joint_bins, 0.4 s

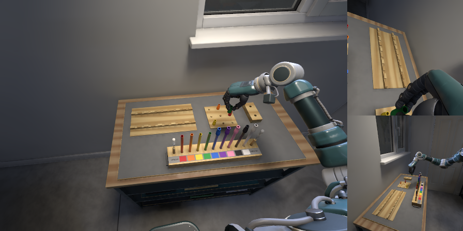R joints 19 56 -4 98 82 -80 -38, 503 -328 227, 0 1 -100, 65 76 1, 4, tips 15 37 124, 23 55 125, 6 57 125, -10 43 56, -22 41 51. Torso joints 821. Base. Head -10 52. Camera 127 -19 716, 60 -10 -79, -17 -98 0

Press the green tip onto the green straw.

109 133 138 186 126 130 177 0 128 128 128 128 128 128 128 128 128 128 128 128 128 128 128 128 128 128 128 128 128
